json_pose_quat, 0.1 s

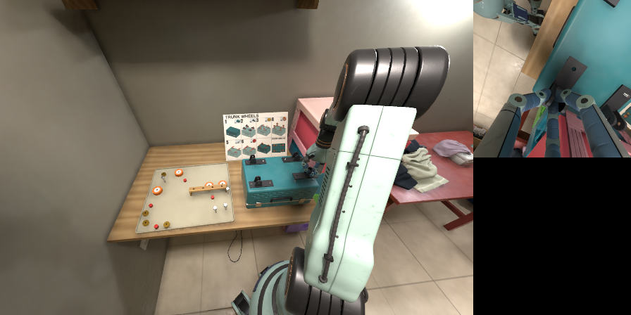R 208 -388 217, -6 7 -100, 84 -53 -9, 1, tips 0 -10 146, 5 6 145, -7 6 144. Base. Camera 38 160 757, 58 -44 -69, -60 -80 0
{"arm": {"position": [0.208, -0.388, 0.217], "rotation": [0.046, -0.875, -0.481, 0.011], "gripper": 0.001, "thumb": [0.000, -0.010, 0.146], "index": [0.005, 0.006, 0.145], "middle": [-0.007, 0.006, 0.144]}, "base": [0.000, 0.000, 0.000]}

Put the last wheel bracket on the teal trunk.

{"arm": {"position": [0.205, -0.384, 0.215], "rotation": [0.047, -0.871, -0.489, 0.007], "gripper": 0.000, "thumb": [0.000, 0.006, 0.138], "index": [-0.006, -0.008, 0.135], "middle": [0.007, -0.004, 0.134]}}
